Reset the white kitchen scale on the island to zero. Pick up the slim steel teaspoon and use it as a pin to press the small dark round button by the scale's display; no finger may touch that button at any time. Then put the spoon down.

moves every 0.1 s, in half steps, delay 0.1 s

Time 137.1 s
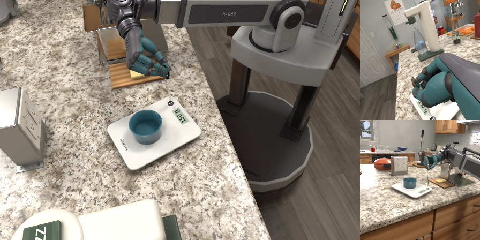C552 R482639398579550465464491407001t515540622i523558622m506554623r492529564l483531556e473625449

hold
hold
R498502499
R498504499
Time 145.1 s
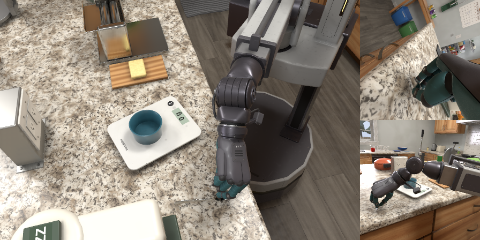C552 R516669327461589477532489406001t515540622i524558622m507553623r492529564l483531556e532631387

R497508501
R497508501
R498508499
R498508499
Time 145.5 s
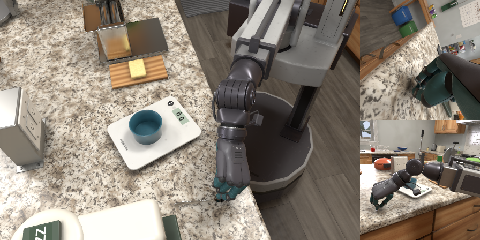C552 R516671328461589477532489406001t515540622i524558622m507553623r492529564l483531556e532632387

R498500499t500512495i500496499m498490495
Rt501513495
hold
Rm501491495
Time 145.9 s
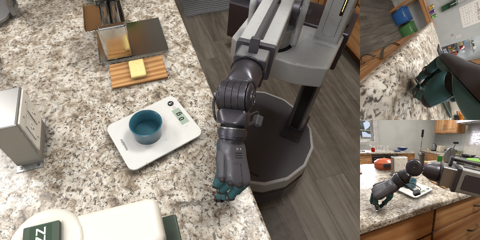C552 R516671327461589477532489406001t515540622i524558622m505553623r492529564l483531556e532632387

hold
hold
R497500501t500511496i499497499m499492496r500500499
R497498501t500505499i500499500m499497499
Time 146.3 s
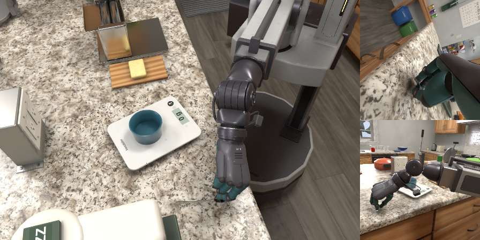C552 R516671327461589477532489406001t516540622i524558622m507553622r492529564l483531556e532632387

Rt499500500i500501500m499500500r499500500l499500500
R498498499t500499500m499501500r499500500l500500499
R498496499i500501500r500500499l501500500
Rt500499499i500502500m500501499r501500500l501500500
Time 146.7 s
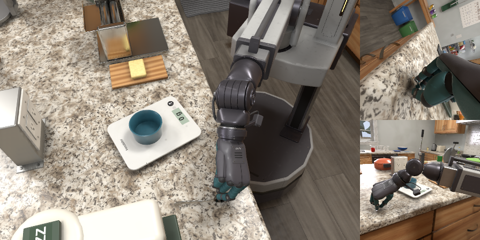C552 R516671327461589477532489406004t515538622i524559622m507555623r491529564l482531556e532632387

R498496499t500497500i500503500m500502500l500500501
R498496499t500492499i500507500m500508499r500500503l500499504
R498492499t500490500i500511501m500512500r499501506l500500505
R497486501t500489500i500514501m500514500l500501507
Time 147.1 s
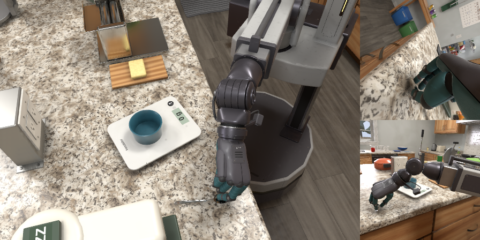C552 R516670327461589477532489406010t515535622i524563622m506558623r492528565l483531557e532631387

R497474501502502501500t500489500i500514500m500513500r499502509l500500508
R499462502501502503500t500488500i500513500m500511500l500501508
R502444505501504503500t500488500i500512500m500511500r500502506l500501506
R503428511500506504500t500489500i499509500m500510500l500501505
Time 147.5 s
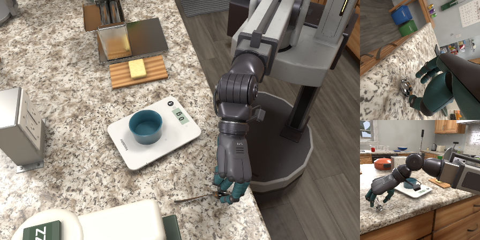C552 R516665328460589478531490405041t515521622i524580623m506575623r491530575l482531566e532627387

R506416517499508506500i500506499l500501502
R509410525499508506500i500502500l500501502
R510420528499508506500
R509440525500506504500i500498500
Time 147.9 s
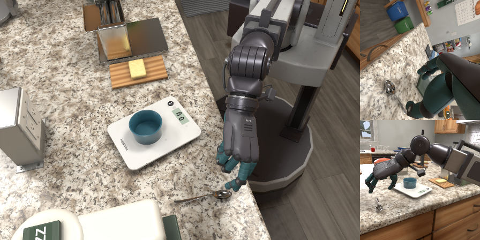C552 R518647332456587479526491404061t515511622i524589623m507584623r491532578l482532569e536613390

R506458519501504503500i500497500l500500501
R503470515i500497500
R500484509i500498500
hold
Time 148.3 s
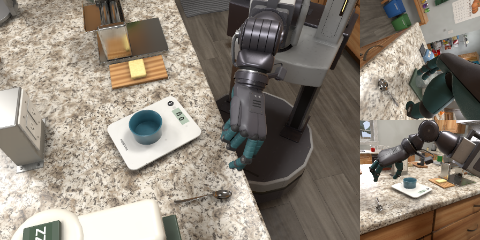C552 R519637336453586481523491403060t515511622i524586623m507585623r491532578l482532570e540605393

Ri500499500
hold
R498500499
hold
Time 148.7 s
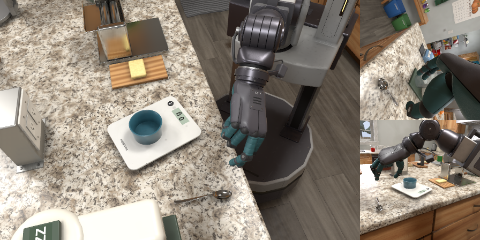C552 R519636337453586481523491403059t515511622i524585623m507585623r491532578l482532570e540605394

hold
hold
hold
hold
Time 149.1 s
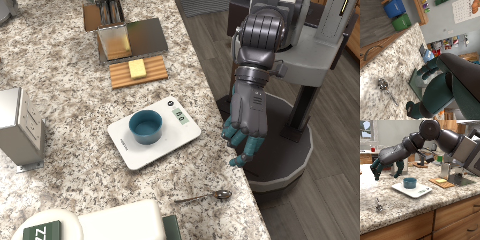C552 R520636337453586481523491403059t515511622i524585623m507585623r491532578l482532570e540605394

hold
hold
hold
hold
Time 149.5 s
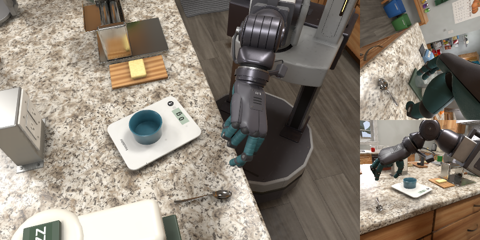C552 R520636337453586481523491403059t515511622i524585623m507585623r491532578l482532570e540605394

hold
hold
hold
hold
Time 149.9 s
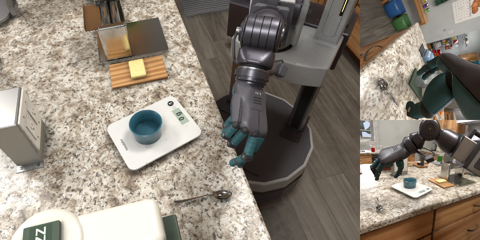C552 R520636337453586481523491403059t515511622i524585623m507585623r491532578l482532570e540605394

done
